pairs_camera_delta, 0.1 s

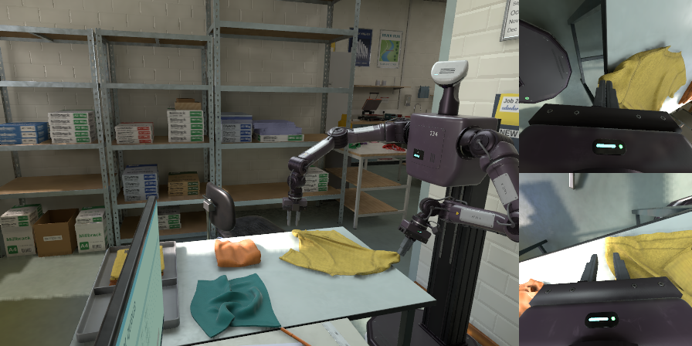R 160 238 1565, -5 97 24, 100 4 6, 28. L 562 313 1297, -45 88 16, -88 -42 -22, 0. Base. Camera 662, 2 -97 -24

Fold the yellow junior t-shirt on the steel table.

R: position x=+8 y=-5 z=-4 rotation rx=-0.1 ry=-5.2 rz=-1.8 | L: position x=+0 y=+0 z=+0 grip=+1 | base forward=+0 left=+0 turn_left=+0.0
